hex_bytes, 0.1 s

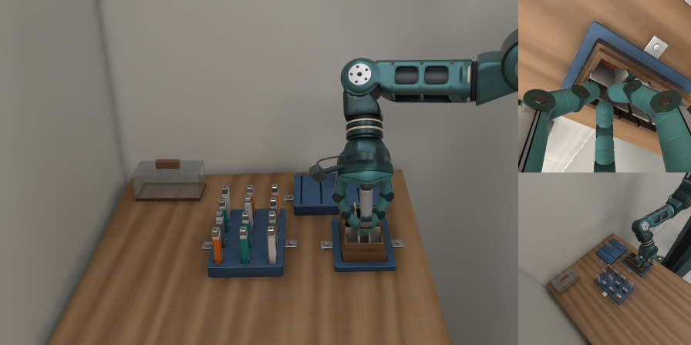R 145 616 1046, 0 100 1, 6 -1 100, 11, tips 0 -15 152, 11 7 152, -12 7 152. Base. Camera 686, -2 44 90, 100 6 0

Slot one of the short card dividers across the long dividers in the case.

8008057BF800800800E45800800800800800800800800800800800800
